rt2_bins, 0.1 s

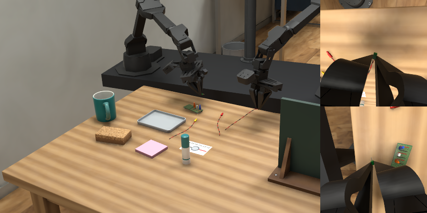R 353 -15 50, -8 22 -97, 99 10 -6, 4. L 407 234 56, 14 -8 -99, 38 92 -2, 6. Camera 1861 679 791, -78 -45 -43, -47 88 -7

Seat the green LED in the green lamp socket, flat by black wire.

0 134 130 137 141 144 113 255 132 116 138 121 122 137 255
